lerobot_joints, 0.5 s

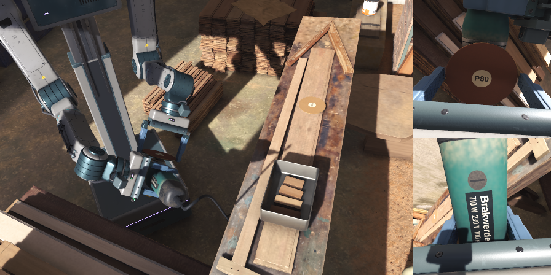R joints 32 -12 66 42 -73 165, 723 50 951, 30 79 -53, 40 -61 -69, 59. L joints 13 -9 101 26 -86 -3, 609 64 951, 41 -57 -71, -25 -82 51, 110. Torso joints 864. Camera 1357 -64 1746, -66 25 -71, 42 90 -8
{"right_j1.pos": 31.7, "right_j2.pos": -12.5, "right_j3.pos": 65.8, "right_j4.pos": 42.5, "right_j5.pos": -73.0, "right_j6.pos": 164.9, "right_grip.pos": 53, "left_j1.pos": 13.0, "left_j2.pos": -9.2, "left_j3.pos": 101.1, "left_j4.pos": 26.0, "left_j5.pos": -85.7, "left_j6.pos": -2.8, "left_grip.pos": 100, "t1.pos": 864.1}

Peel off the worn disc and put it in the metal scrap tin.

{"right_j1.pos": 31.5, "right_j2.pos": -12.5, "right_j3.pos": 66.9, "right_j4.pos": 42.5, "right_j5.pos": -73.5, "right_j6.pos": 165.5, "right_grip.pos": 44, "left_j1.pos": 12.8, "left_j2.pos": -9.4, "left_j3.pos": 101.5, "left_j4.pos": 25.8, "left_j5.pos": -85.9, "left_j6.pos": -2.8, "left_grip.pos": 82, "t1.pos": 864.6}
